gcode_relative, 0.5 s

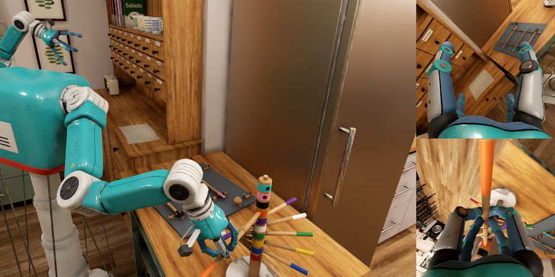R -150 -810 1120, 21 -39 -90, 81 59 -7, 13, tips 0 -13 122, 14 0 123, 0 13 122, -13 0 122. L 359 146 1455, 43 -72 -55, -80 -59 14, 126, tips 0 73 123, 73 0 123, 0 -73 123, -73 0 123. Base. Camera -629 -966 1628, 84 36 -41, 40 -91 2

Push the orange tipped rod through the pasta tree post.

T1 G91 G1 X77.4 Y-16.3 Z-0.3 A0.0 B0.0 C0.0 S0.0
